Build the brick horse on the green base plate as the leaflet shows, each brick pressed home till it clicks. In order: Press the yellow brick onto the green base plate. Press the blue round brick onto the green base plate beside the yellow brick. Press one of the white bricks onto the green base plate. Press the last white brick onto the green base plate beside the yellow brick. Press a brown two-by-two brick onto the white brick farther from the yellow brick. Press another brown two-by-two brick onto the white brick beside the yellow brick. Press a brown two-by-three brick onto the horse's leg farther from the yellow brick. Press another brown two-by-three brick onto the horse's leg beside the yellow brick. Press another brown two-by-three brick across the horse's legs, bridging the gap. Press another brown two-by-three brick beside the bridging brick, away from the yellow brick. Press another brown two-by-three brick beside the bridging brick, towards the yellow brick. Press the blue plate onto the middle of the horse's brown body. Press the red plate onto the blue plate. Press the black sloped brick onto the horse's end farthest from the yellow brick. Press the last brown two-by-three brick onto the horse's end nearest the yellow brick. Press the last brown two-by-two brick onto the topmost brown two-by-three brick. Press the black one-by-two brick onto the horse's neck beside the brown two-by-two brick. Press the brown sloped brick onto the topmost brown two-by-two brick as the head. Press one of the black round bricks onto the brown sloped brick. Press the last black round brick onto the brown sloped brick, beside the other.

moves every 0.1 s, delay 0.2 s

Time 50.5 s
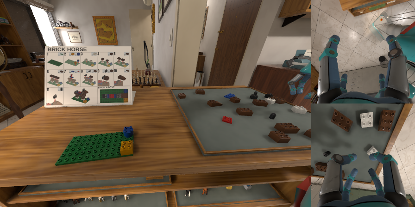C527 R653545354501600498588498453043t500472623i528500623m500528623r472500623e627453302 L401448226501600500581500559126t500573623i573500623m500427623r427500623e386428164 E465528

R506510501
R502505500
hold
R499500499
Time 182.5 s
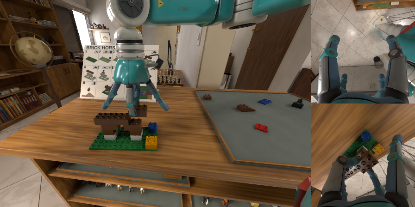C527 R488539316500600500498500400025t500483622i585500618m500521622r415500617e556478339 L401447226501600500581500559126t500573623i573500623m500427623r427500623e386428165 E465528

hold
R500501500499500499500
R499504500498500499500
R499508500
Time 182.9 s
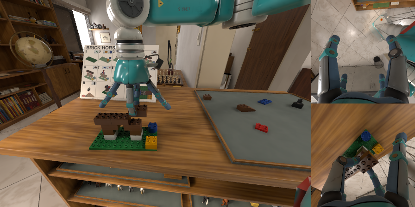C527 R487539316501600500498500400025t500483622i589500615m500521622r410500614e556478339 L401447226501600500581500559126t500573623i573500623m500427623r427500623e386428165 E465528

R500511500
R500510500
R500507500
R499504499
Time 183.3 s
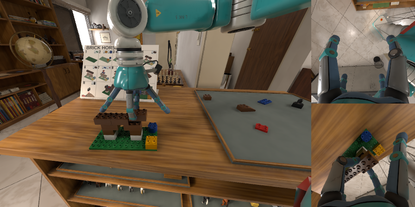C527 R487544316501600498498498400025t500483622i589500615m500521622r409500613e555481339 L401447226501600500581500559126t500573623i573500623m500427623r427500623e386428165 E465528

R499501499
R499500499i506500495r494500494
R500500500
Ri506500495
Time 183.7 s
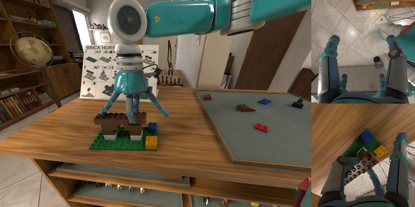C527 R487545316501600498498498400025t500483622i590500614m500521622r408500613e555481339 L401447226501600500581500559126t500573623i573500623m500427623r427500623e386428165 E465528

Ri506500494r494500494
Ri506500494
Ri506500494r494500494
hold
R500499499
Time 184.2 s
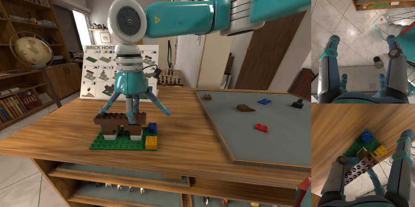C527 R487546316501600498498498400025t500483622i595500609m500521622r405500610e555482339 L401447226501600500581500559126t500573623i573500623m500427623r427500623e386428165 E465528

hold
hold
R500500499
R500502499
R500506500
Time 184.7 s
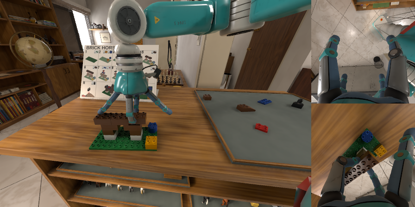C527 R487546316501600498498499400025t500483622i598500607m500521622r404500609e555482339 L401447226501600500581500559126t500573623i573500623m500427623r427500623e386428165 E465528

R501510500
R501511499
R500511500
R501511500499500499500
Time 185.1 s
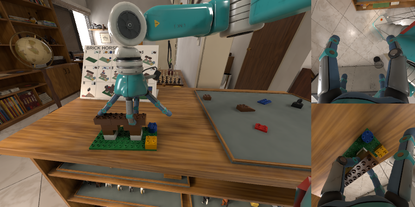C527 R486547316501600499498499400024t500483622i598500607m500520622r404500609e554483339 L401447226501600500581500559126t500573623i573500623m500427623r427500623e386428165 E465528

R501509500
R501504500
R501499500
R501498500
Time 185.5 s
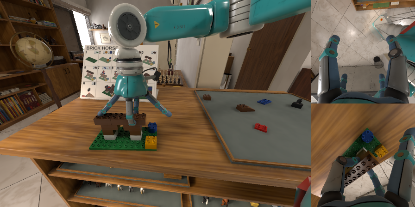C527 R486547316501600499498499400024t500482622i598500607m500520621r404500609e554483339 L401447226501600500581500559126t500573623i573500623m500427623r427500623e386428165 E465528

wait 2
Rt500520488m500464473r495500495
Rt500508498i501500499m500482493r498500498
Rt500479507m500514507
Rt500454503i499500500m500539505r501500500
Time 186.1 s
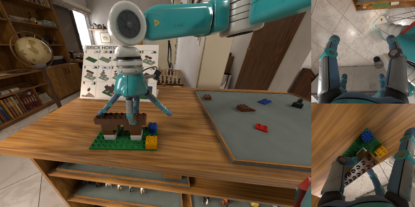C527 R487547316501600498498498400025t500481622i598500607m500519621r403500608e555482339 L401447226501600500581500559126t500573623i573500623m500427623r427500623e386428165 E465528

Rt500450499i499500501m500545503
Rt500468496m500538498r499500499
Rt500485496i501500499m500526495
Rt500493498i501500499
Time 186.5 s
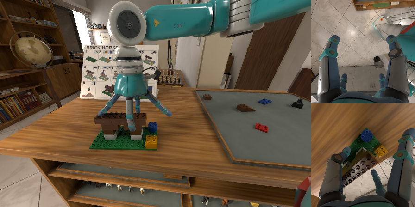C527 R487547316501600498498498400090t500444628i596500609m500547628r405500609e555482338 L401447226501600500581500559126t500573623i573500623m500427623r427500623e386428165 E465528

Rr497500497
R500496500t500510500m500494499r499500499
R500492500t500512500m500489500
R501484500t500512499i501500499m500489499
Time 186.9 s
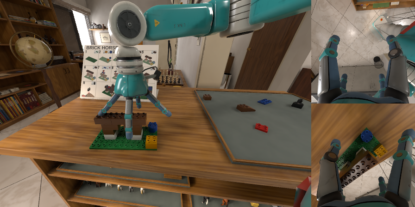C527 R487547316501600498498498400126t500427623i595500609m500572624r404500609e555482338 L401447226501600500581500559126t500573623i573500623m500427623r427500623e386428165 E465528

R503475500t500509499m500490499
R513472504500499500500m500490499
R531474510500498500500t500505500m500489500e533480502
R544480516501497500500t500505500m500488500e547479500
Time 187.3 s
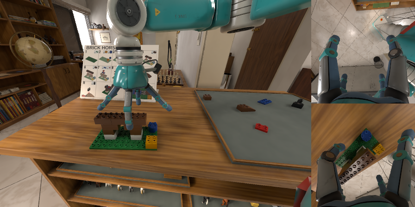C527 R487541316501600498498498400104t500441623i595500610m500559623r405500610e555479339 L401447226501600500581500559126t500573623i573500623m500427623r427500623e386428165 E465528

R550488518501496500500t500506500m500488498
R552495518500496500500t500507500m500488495
R551498519500496500500t500508500m500488492
R552501519501496500500t500508499m500487490
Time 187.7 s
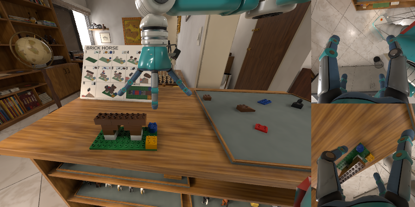C527 R506533324501600499503499400082t500449623i595500610m500544622r405500610e580470338 L401447226501600500581500559126t500573623i573500623m500427623r427500623e386428165 E465528

R552502519501496500500t500507497m500490492
R551502519501495500500t500508494m500496495
R551502519501495500500t500510491m500497498
R551503519500495500500t500512491
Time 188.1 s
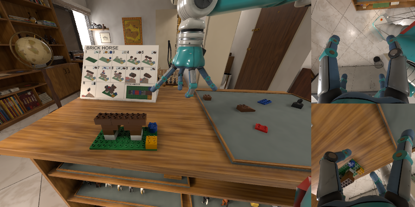C527 R528533332500600500509500400058t500459622i595500610m500530612r405500610e602465329 L401447226501600500581499559126t500573623i573500623m500427623r427500623e386428165 E465528

R551504519500495500500t500511497i500500499m500491497r500500499
R551504520500495500500t500497502i501500499m500499500r499500499
R551504520500494500500t500498500
R551504519501494500500t500500497
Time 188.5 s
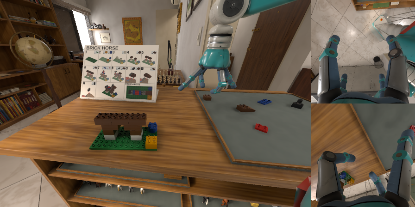C527 R551535341500600500517500401040t500472614i594500611m500526610r406500610e616457316 L401447226501600500581500559126t500573623i573500623m500427623r427500623e386428165 E465528

R551504519501494500500t500504496m500501501
R551504519500495499500t500507496i501500499m500490495r499500499
R551504520500495499500t500500499i502500498m500501500r498500498
R551504519500495500500t500504498m500496498
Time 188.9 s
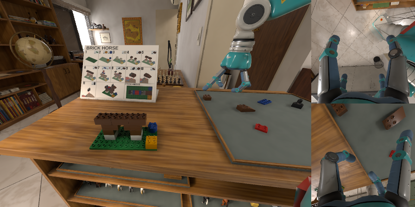C527 R573538350500600500525500403043t500471612i594500611m500527611r406500611e623451307 L401447226501600500581500559126t500573623i573500623m500427623r427500623e386428165 E465528

R551504519501495500500t500498501i503500497m500506503r497500497
R551503519501495500500m500504502
R552502520500495499500t500498501
R552501520500495499500r498500498
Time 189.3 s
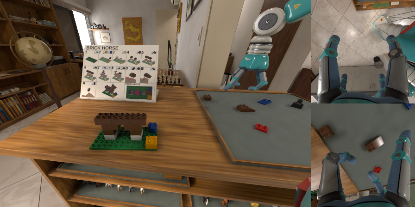C527 R595540358500600500532500405038t500473611i593500611m500525610r407500611e624449303 L401447226501600500581500559126t500573623i573500623m500427623r427500623e386428165 E465528

R551501519500495500500
R551502519501495500500
R551504519500496500500r498500498
R547506518500497500500
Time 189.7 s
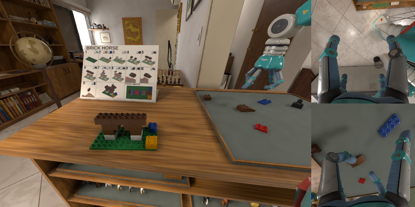C527 R617541367500600500538500408043t500472611i593500611m500528611r407500612e624451305 L401447226501600500581499559126t500573623i573500623m500427623r427500623e386428165 E465528

R540510515500497499500r498500498
R529513511r496500496
R517515506501499499500
R508513502501499500500e495508508
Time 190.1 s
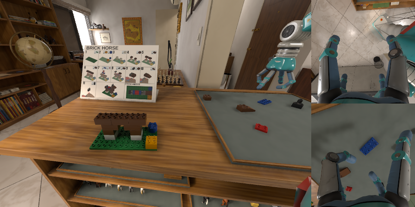C527 R635545374500600499543499410043t500472611i593500611m500528611r408500613e622460311 L401447226501600500581500559126t500573623i573500623m500427623r427500623e386428165 E465528

R503508500e496503505
R500502501e499502501
hold
hold
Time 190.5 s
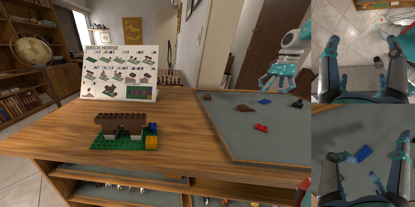C527 R639549375500600500544500410043t500472611i593500611m500528611r408500612e621462313 L401447226501600500581500559126t500573623i573500623m500427623r427500623e386428165 E465528

hold
hold
hold
R500510500t500501500
R499521500500501500500
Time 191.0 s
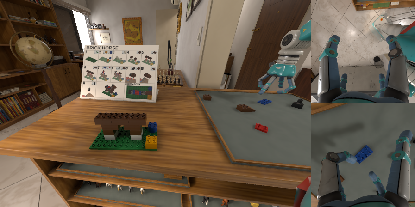C527 R639550375500600500544500410043t500472611i593500611m500528611r408500612e621463313 L401447226501600500581500559126t500573623i573500623m500427623r427500623e386428165 E465528

R499528500
R500528500
R500523499
R500515500
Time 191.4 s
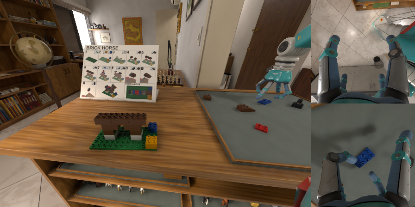C527 R638559375500600500543500410042t500472611i593500611m500528611r408500612e619470316 L401447226501600500581500559126t500573623i573500623m500427623r427500623e386428165 E465528

R501509500
R500506500
Rr496500496
Rr496500496
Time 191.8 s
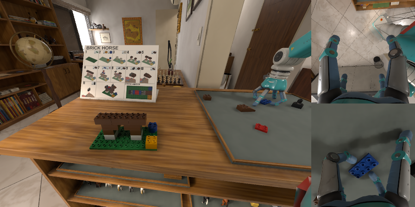C527 R638565375500600500543500410041t500473611i593500611m500527610r407500612e618473317 L401447226501600500581499559126t500573623i573500623m500427623r427500623e386428165 E465528

Rr495500496
Ri502500498r495500495
Rt500504500i503500497m500497501r496500496
Rt500505500m500496501r498500498
hold
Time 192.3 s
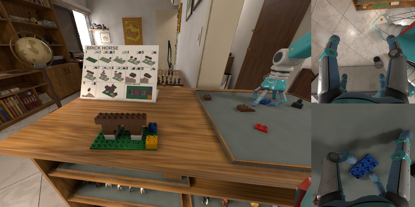C527 R639565376500600500543500410041t500473611i593500611m500528610r405500610e618473317 L401447226501600500581499559126t500573623i573500623m500427623r427500623e386428165 E465528

Rt500504500m500496501
Rm500496501
hold
Rt500503500m500496501
Rt500501499m500496499
